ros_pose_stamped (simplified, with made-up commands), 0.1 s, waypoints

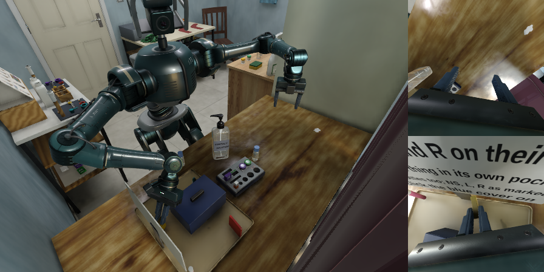R 412 -383 64, 18 -55 -82, -94 -33 1, 12. L 476 297 233, 0 0 -100, 88 47 0, 78. Base. Camera 799 -509 744, -56 52 -65, 71 71 -5
right_pose: {position: {x: 0.4119, y: -0.3830, z: 0.0644}, orientation: {x: 0.779, y: -0.550, z: 0.243, w: 0.178}}
right_gripper: {position: 0.0123}
left_pose: {position: {x: 0.4756, y: 0.2971, z: 0.2334}, orientation: {x: 0.512, y: 0.859, z: 0.001, w: 0.002}}
left_gripper: {position: 0.0776}
base: {forward: 0.0000, left: 0.0000, turn_left: 0.000}

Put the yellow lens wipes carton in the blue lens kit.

right_pose: {position: {x: 0.4116, y: -0.3830, z: 0.0648}, orientation: {x: 0.775, y: -0.553, z: 0.246, w: 0.180}}
right_gripper: {position: 0.0093}
left_pose: {position: {x: 0.4757, y: 0.2968, z: 0.2336}, orientation: {x: 0.512, y: 0.859, z: 0.001, w: 0.002}}
base: {forward: 0.0006, left: -0.0007, turn_left: 0.000}
